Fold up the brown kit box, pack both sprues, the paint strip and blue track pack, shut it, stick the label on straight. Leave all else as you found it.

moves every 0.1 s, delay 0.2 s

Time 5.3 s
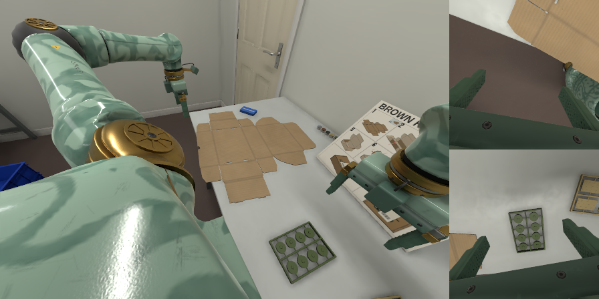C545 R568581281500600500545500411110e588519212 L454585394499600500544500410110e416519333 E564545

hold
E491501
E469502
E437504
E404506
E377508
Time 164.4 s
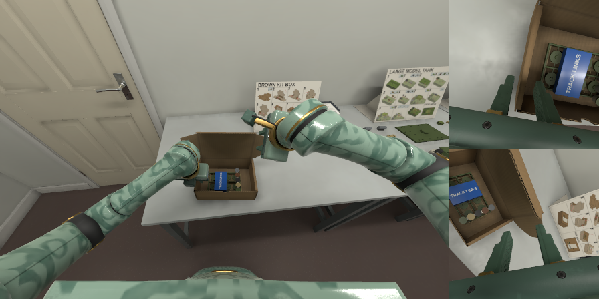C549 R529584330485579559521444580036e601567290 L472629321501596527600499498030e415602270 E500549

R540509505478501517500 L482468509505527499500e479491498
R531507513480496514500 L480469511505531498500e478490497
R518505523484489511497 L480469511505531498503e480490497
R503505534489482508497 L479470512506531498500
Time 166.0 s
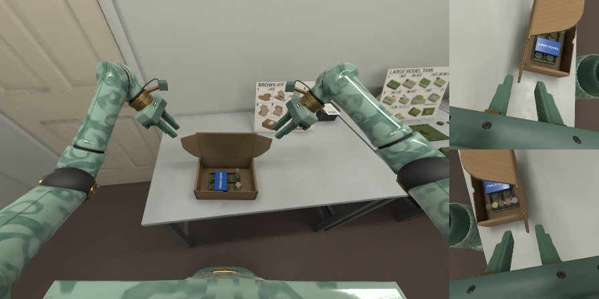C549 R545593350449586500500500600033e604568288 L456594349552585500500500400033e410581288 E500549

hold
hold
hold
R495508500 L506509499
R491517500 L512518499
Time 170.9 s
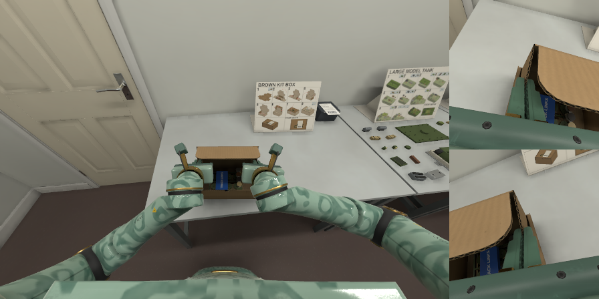C549 R527611328505556583600503492003e593596272 L475610328496555583600497507002e422612254 E500549

R499516490517499499500e505502492 L501520489516501501500
R499516491517499500500e502502494 L500520491516501501500
R499516493516499500500e499505494 L500520492515501500500
R499514494515499499500e496506494 L501518494513501500500
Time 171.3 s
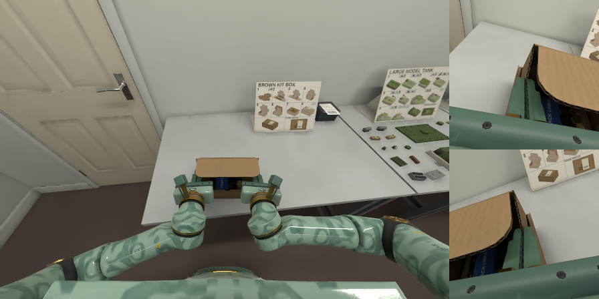C549 R527618323505531595600505493002e597598267 L475617323495530595600495506002e411611247 E500549

R499512495513499499500e495506495 L501516495511501501500
R499508497508499500500e496504498 L501511497508501501500
L501507498
R499499500499499499514 L500502499498501502514
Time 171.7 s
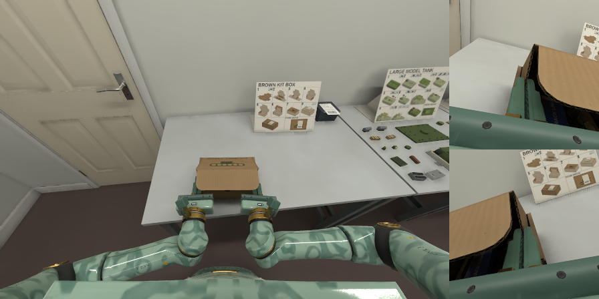C549 R527624321504510599600506495002e595601264 L475623321496510599600494504002e409610245 E500549

R500497500497498497500 L499500500496502503500
R501495496496498497500 L499495496496502503500
R500493487495498498500 L499493487495501502500
R500492477496499499500 L500493477496500501500e496499489
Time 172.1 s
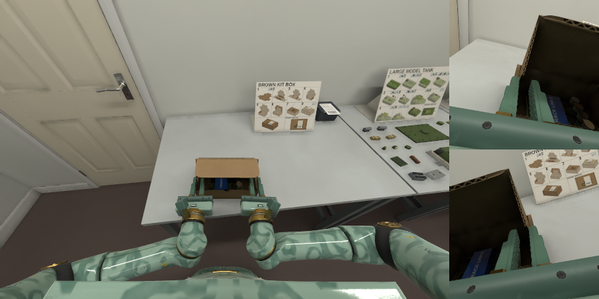C549 R527623321503511599600504497016e596600264 L475624320498511599600496503016e408610245 E500549

R500493469 L501493469e496500485
R499495474 L500495474500500500500
R500497488 L500498487
hold
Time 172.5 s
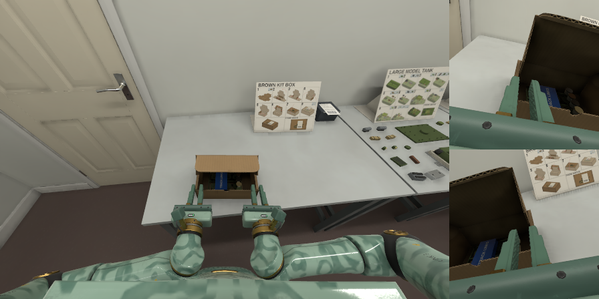C549 R527621310501516599600502498016e598601260 L475621310498516599600497502016e406610240 E500549

R500500501
hold
hold
hold
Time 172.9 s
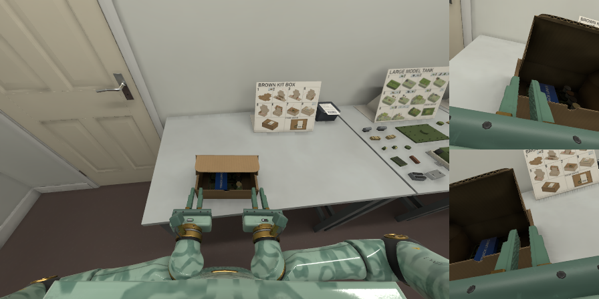C549 R527620309501516599600502498016e598602258 L475621308498516599600497502016e405610238 E500549

R499500500
hold
R500500500
hold
hold
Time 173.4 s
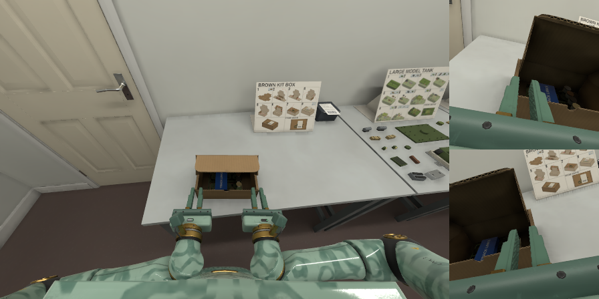C549 R527620309501515599600502498016e598603258 L475621308498515599600497502016e406610238 E500549

R511493503491495495507 L479498506488500501519
R520490507482490489516e535467516 L459497512477500501540e464480504
R520502510478487486500e535460520 L454501521472501501530e462474513
R517516514476486485508e528459519 L457505529470501501518e471475520
R517513521477486485500e525454520 L470495530470501499500e490487523
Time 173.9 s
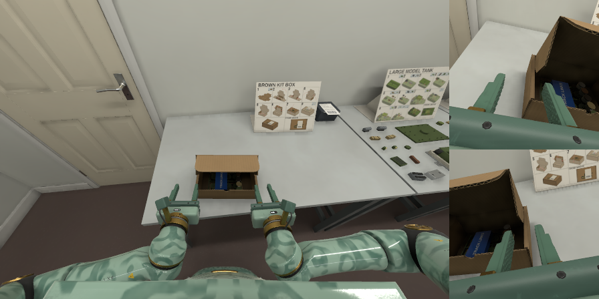C549 R532618311494532594599492509032e605595262 L464620312499537593600499502058e398606239 E500549

R518501526478486485506e522449521 L484482528470501498516e514503526
R510482526479483485500e515447523 L495481534469501497500e531507543
R498464522481480486506e507446526 L501486544469501497515e537496563
R491454510481478486500 L505489550469502497500e536482571
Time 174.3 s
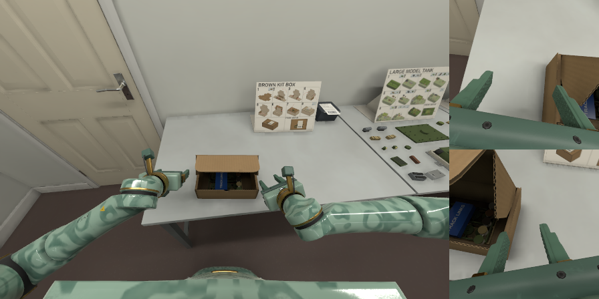C549 R539621321487564576591477535046e616576271 L452617325502573568600498500090e393600248 E500549

R490451496482477486506 L507490548470502496505
R491453482482476486500 L518495539474501496500
R494461473482476486505 L531504528481501496500
R493468481482476486500 L543513522486501495500
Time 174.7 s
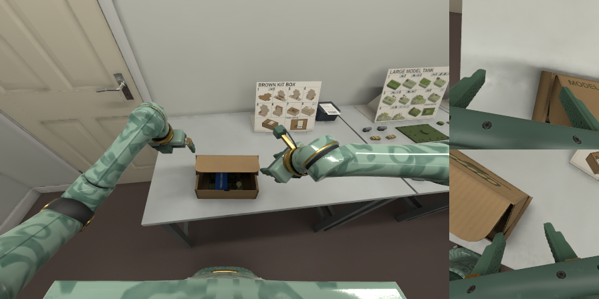C549 R536601322481584551568474569058e618553281 L455613346508595529600492499110e408593276 E500549

R489475498482477486504 L550520516490501494500
R481483511479478488500 L548521513493501495500
R472492517477480491500 L540518511494500496500
R463501520475483494500 L525511506
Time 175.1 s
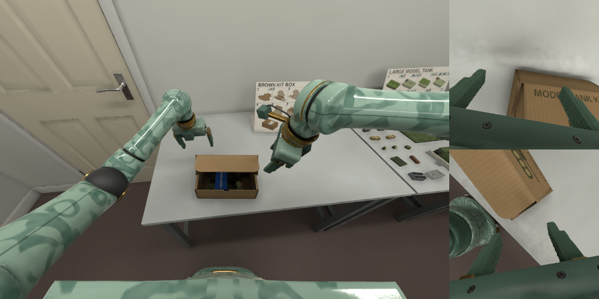C549 R532588318488597520534485593067e611537289 L474619356516598508599484499110e427585292 E500549

R457508522473484496504 L510505501500500499500
R457512520475486498500
R463514515479489498500
R477518506486493499500
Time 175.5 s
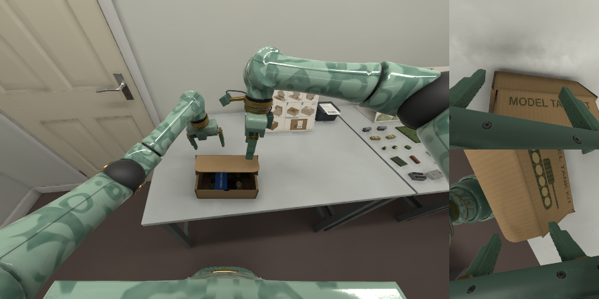C549 R515589327496598478508522597071e585534303 L483623358519598503598481500110e438582295 E500549

R490522497494497500500
R499522492
R501519491
R500516491506500499500
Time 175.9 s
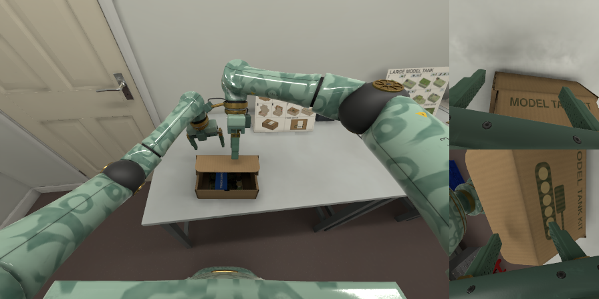C549 R506597328500592461499539592071e565540307 L483623358519598504598481500110e438582295 E500549

R500513489512500499500 L500500500
R500511488514500500500 L506508499
R501511488513500501500 L515520497
R501512489512500501500 L518527496
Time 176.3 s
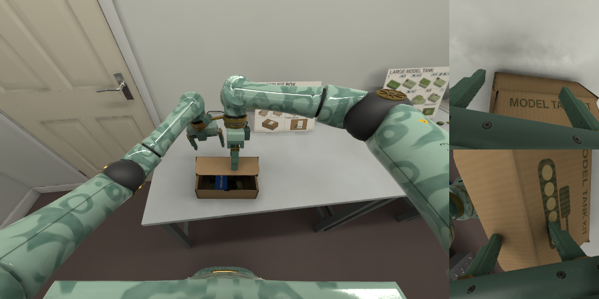C549 R507603325501595469500531595071e569544307 L483623358519598503598481500110e438582294 E500549

R500512490512500500500 L516528496
R500513490512500499500 L512525495
R500513490511500500500 L508520493
R500509493507500500500 L505513491
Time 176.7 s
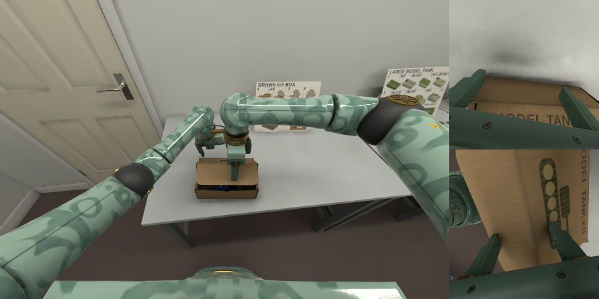C549 R507609320500599489500511599072e576546306 L490634357519598503598481500110e443584293 E500549

L502507490
L500502493
L500500497
hold
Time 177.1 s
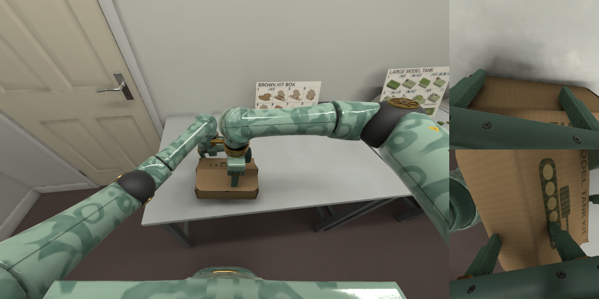C549 R507612318500600500500500600072e577547305 L492640353519598504598481500110e444588291 E500549

hold
R500503500505500500497
R500505500511500500500e503506499
R500506501512500500500
R500506503510500500500
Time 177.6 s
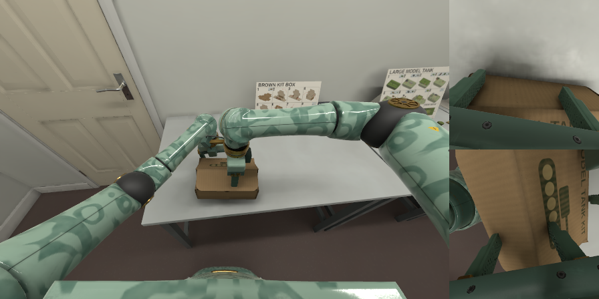C549 R507612318500600501500499600071e577547305 L492640353519598503598481500110e443588290 E500549

R500506505510500500500
R500507506511500500494
R500507508511499500500
R500506509511499500494 L500500499
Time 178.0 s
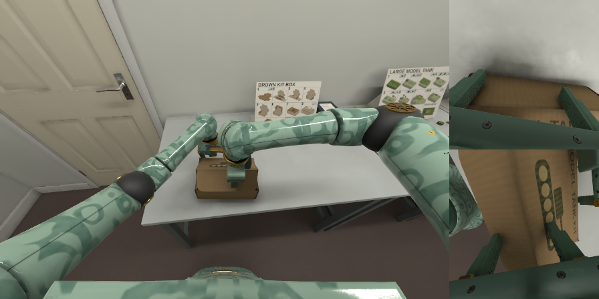C549 R507615319500598519500481598069e578550305 L492640353519598503598481500110e443588290 E500549

R501505509510500500500
R501505509510500500492
R500504508511500500500
R500504506511500500500
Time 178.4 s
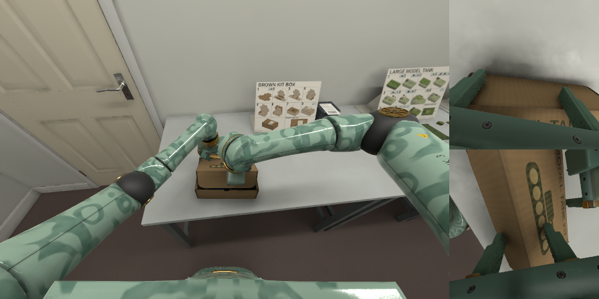C549 R507618323500594535499465594057e578552305 L492640353519598504598481500110e443588290 E500549

R500503504508500500500
R500504501506500500500
R500507498506500499500
R500509496507500499505
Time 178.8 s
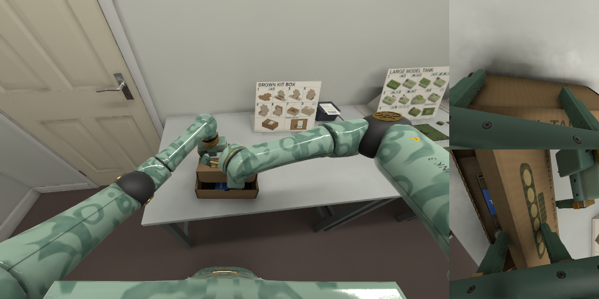C549 R507619325499588547500453588050e577554304 L492640353519598504598481500110e443588290 E500549

R500510495504500500500
R500509494499500500500
R500507495
hold
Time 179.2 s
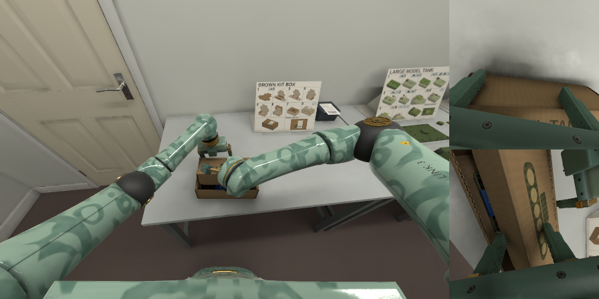C549 R507622324500584555500445584056e576557304 L492640353519598504598481500110e443588290 E500549

hold
hold
R501498493484500500509
R501495486470500500524
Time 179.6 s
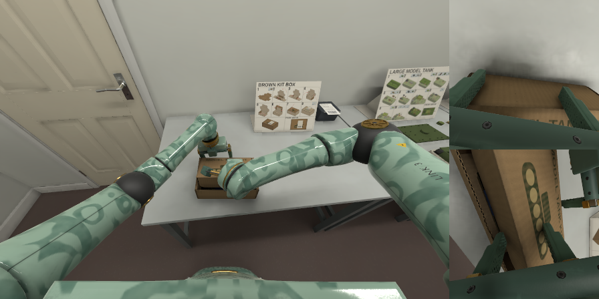C549 R506624323500585553500447585056e576558304 L492640353519598504598481500110e443588290 E500549

R500497485473500500500
R499504486481500500500
R499510488488500500500
R500513492493500500500
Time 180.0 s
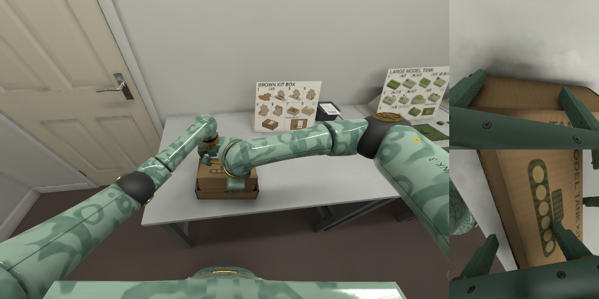C549 R507623318500597523499477597080e577554304 L492640353519598503598481500110e443588290 E500549

R500513495494500500500
R500512496495500500500
R500509498496500500500
R500507498497500500500
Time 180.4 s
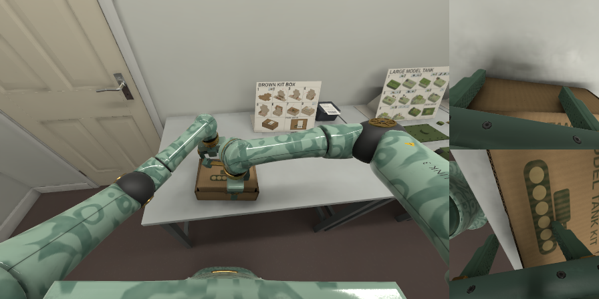C549 R507627315500599513499487599080e577557304 L492640353519598503598481500110e443588290 E500549

R500505499
R500505499
R500504499
R500504500
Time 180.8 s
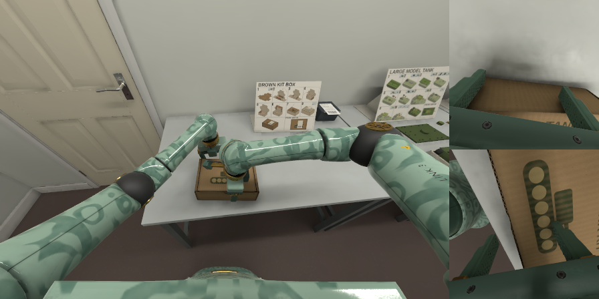C549 R507631315500600509499491600080e577559303 L492640353519598503598481500110e443588290 E500549

R500503500499500500500
hold
hold
R500489499 L500492504
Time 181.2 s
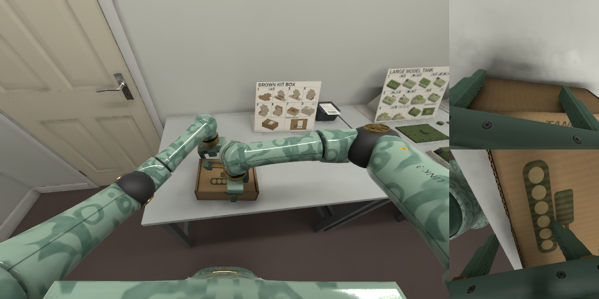C549 R507632315500600509499491600080e577560303 L492640353519598504598481500110e443588290 E500549

R502478500500500500497 L500482508
R511476505503501500500 L500471507
R524481510507502499495 L500462504
R540489516511502498500 L497459500
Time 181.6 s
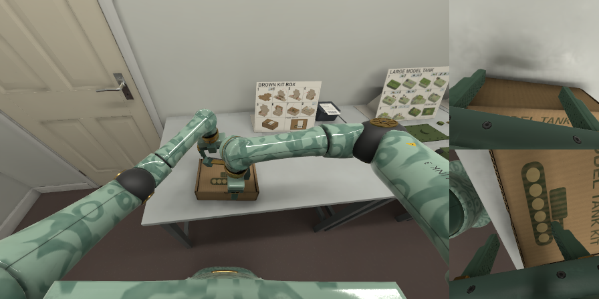C549 R508626315500600510499490600077e578557303 L492635355519598503598481500110e444586291 E500549

R551496521515503498495 L490461495500501501493
R556500523516504498500 L475474484499503502500
R557500523516504497495 L460487474499505502493
R557499523517504497500 L451496468499505503500
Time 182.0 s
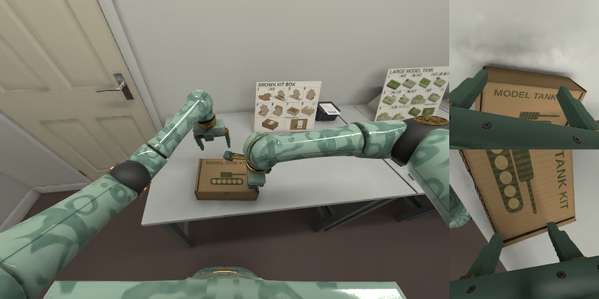C549 R526622323503596528503472596067e592553300 L488618354518598504598482499103e441583294 E500549

R556498523517503497495 L448498466499506504494
R558499523517503497500 L447499465499506504500e439498481
R558499523517504497495 L447499464498506503493e440493478
R557498523517504497500 L447499464498506503500e446493474
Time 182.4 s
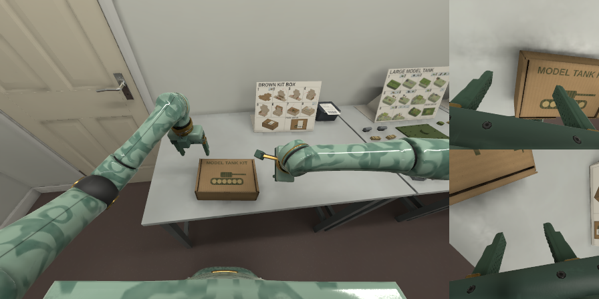C549 R551622334508586550507449586057e611554287 L468616341514599504599486490090e421588288 E500549

R557497523517504497495 L447499464498506503494e450493470
R558498522517504498500 L448499464498506504500e454491467
R559498523517503498495 L447499464498506504493e456490463
R557497522517503497500 L447499465498506503500e460488459
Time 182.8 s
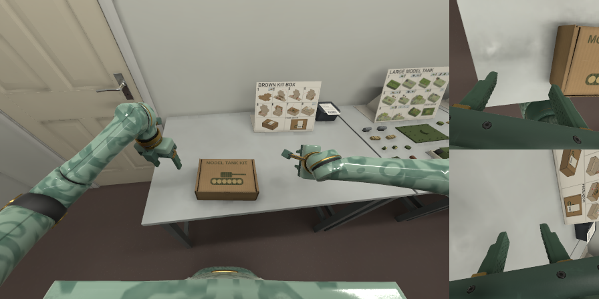C549 R577621344515570570509429570047e624554273 L445615325510600502598491482077e397586276 E500549

R557497522517504497495 L447499465499506503494e463486456
R557497522517504498500 L448498465499506503500e466483453
R556497520517503498497 L449498465499505504496e470480452
R550497518515503498500 L454498469499505504500e476479455
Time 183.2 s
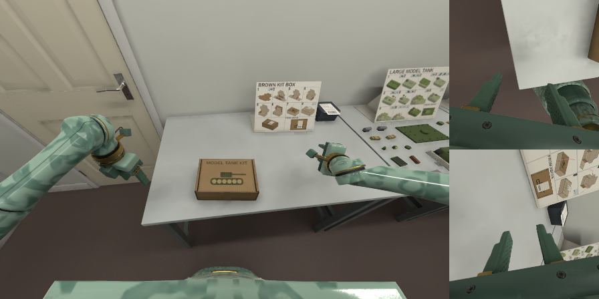C549 R599620353521553583509415552037e630554262 L425614312505600502596495474064e379581258 E500549

R540498515512503498500 L463499475499504503500e484482463
R523499509507501499500 L477500485499502502500
R508500503 L491500494499501501500
hold
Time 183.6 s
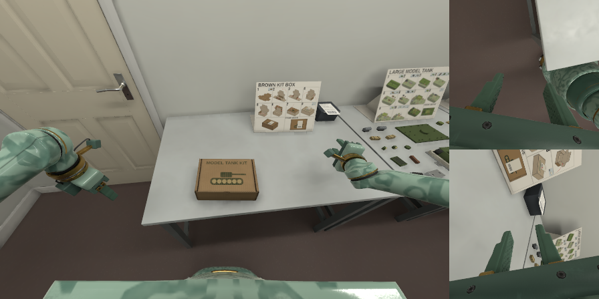C549 R622619362526532591508405531034e631557259 L405613298500600501594500467060e369573238 E500549

hold
hold
hold
R500499501 L500501499
hold
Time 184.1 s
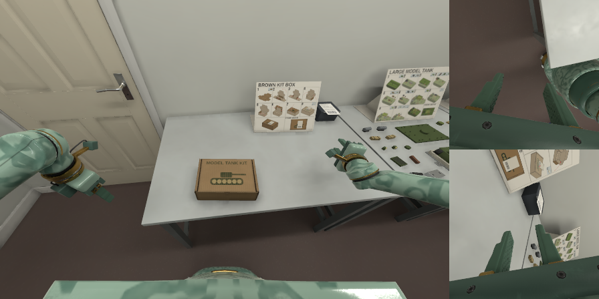C549 R622619362526531592508405530034e630557259 L404614298500600500594500466060e368572236 E500549

hold
hold
B500498501
B500494503
B500488506
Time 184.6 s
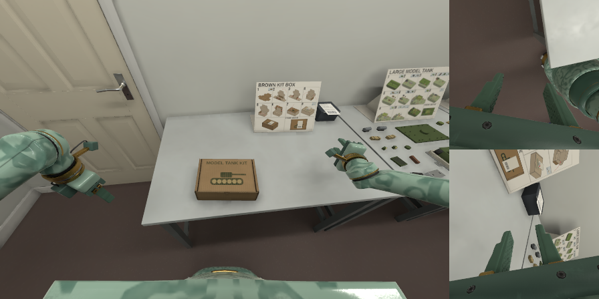C549 R622619362526531592508405530034e630557259 L404614298500600500594500466060e368572236 E500549

B500481509
B501474513
B501469515
B501463518
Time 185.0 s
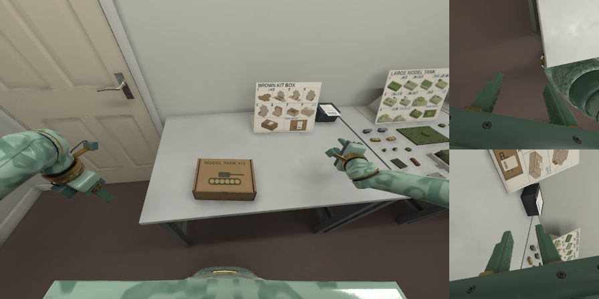C549 R623619362526531592508405530034e631557259 L404614298500600500594500466060e369572236 E500549

B502458521
B502454523
B502450524
L500500500 B502447526
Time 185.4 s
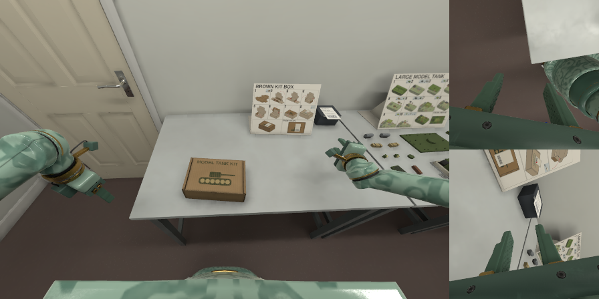C549 R623619362526531592508405530034e633557261 L404614298500600500594500466060e371572235 E500549

B502445527
B502444528
B502442528
B502442528
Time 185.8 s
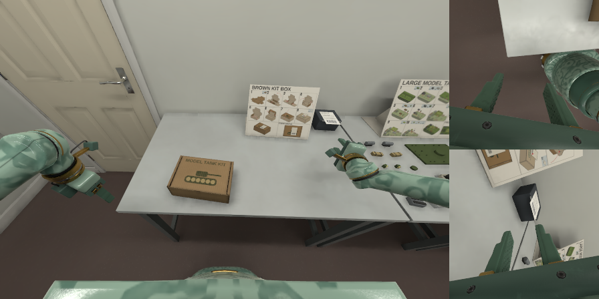C549 R622619362526531592508405530034e630557260 L404614298500600500594500466060e368572236 E500549

B502445527
B502447526
B502449525
B502452524
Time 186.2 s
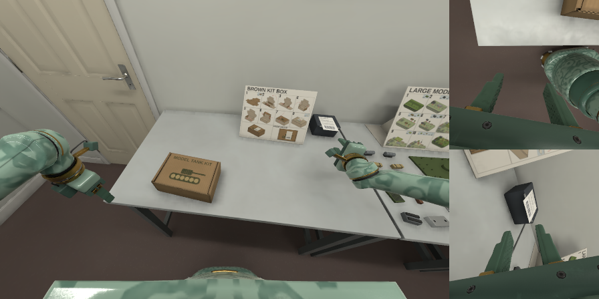C549 R622620362526531592508405530034e630557260 L404614298500600500594500466060e368572236 E500549

B502456522
B501461519
B501466516
B501472514
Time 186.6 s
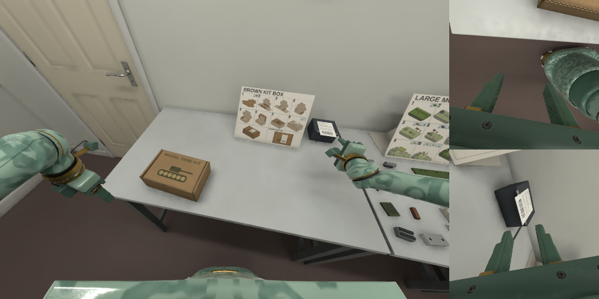C549 R622619362526531592508405530034e630557260 L404614298500600500594500466060e368572236 E500549

B500478511
B500484507
B500491504
hold
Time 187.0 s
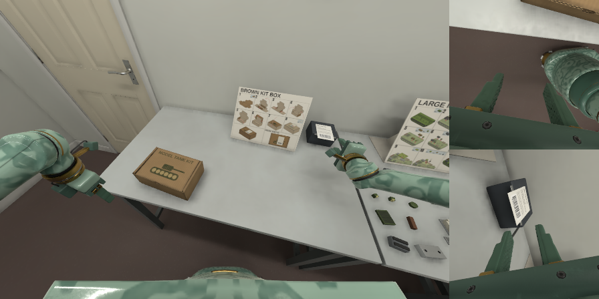C549 R622620362526531592508405530034e630557259 L404614298500600500594500466060e368572236 E500549

hold
hold
hold
R498512507
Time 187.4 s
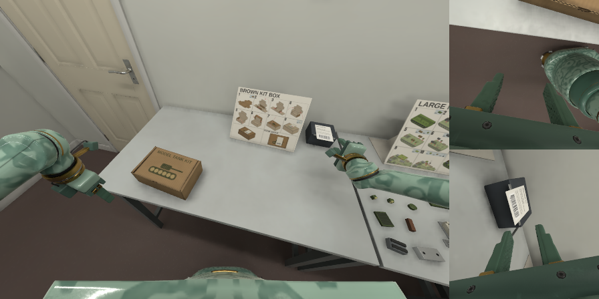C549 R623619362526531592508405530034e631557259 L404614298500600500594500466060e368572236 E500549

R496522514500500500497
R497523518
R501517518
R502509512
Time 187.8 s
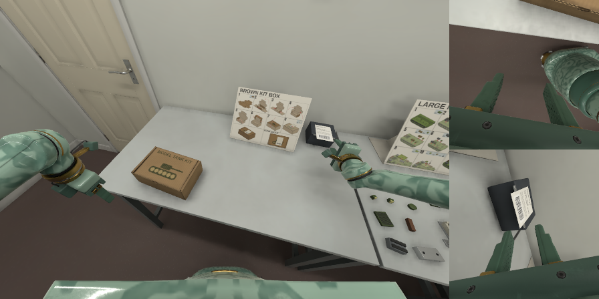C549 R622624366526531592508405530031e628561263 L404614298500600500594500466060e368572236 E500549

hold
hold
hold
hold
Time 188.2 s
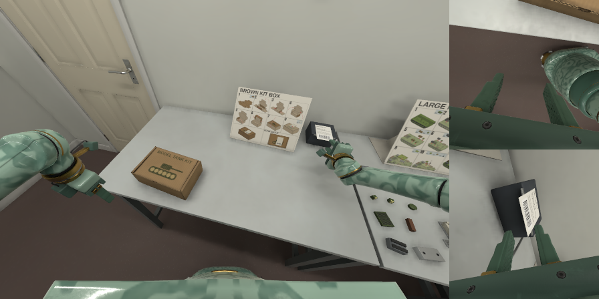C549 R622629371526531592508405530031e624565268 L404614298500600500594500466060e368572236 E500549

hold
R501500499
hold
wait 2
R503502508
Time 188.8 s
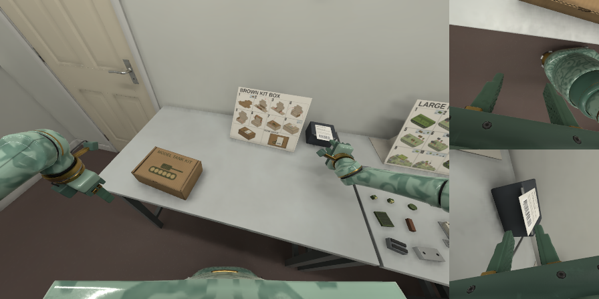C549 R622629371526531592508405530031e624564268 L404614298500600500594500466060e368572236 E500549

R505504515500501500496
R505505519
R506504519500501500494
R505503516
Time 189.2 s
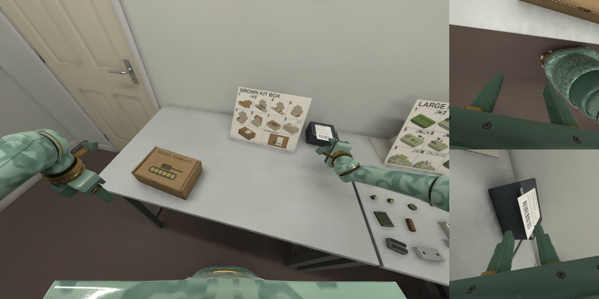C549 R624630375526531591509405530027e622566270 L404614298500600500594500466060e368572236 E500549

R504502513500500500491
R503501509
R502500506
hold
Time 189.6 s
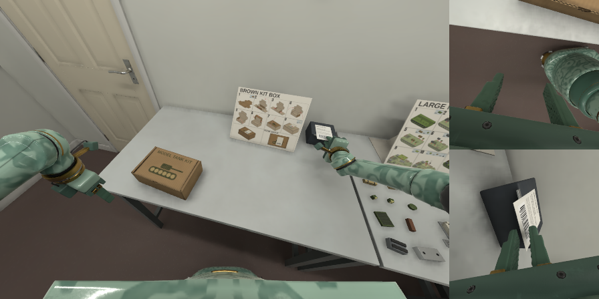C549 R626632382527531591509405530016e617569275 L404614298500600500594500466060e368572236 E500549

hold
R499500499500500500484
hold
hold
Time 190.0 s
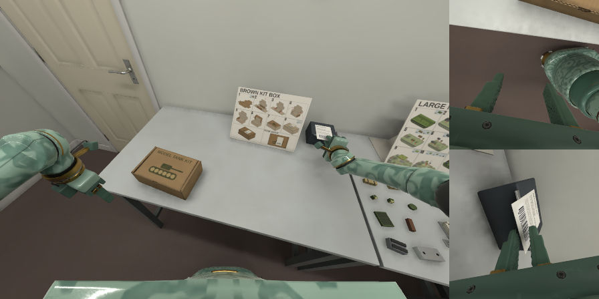C549 R626632383527531591509405530004e615569276 L404614298500600500594500466060e368572236 E500549

hold
hold
hold
R499503499e501495502
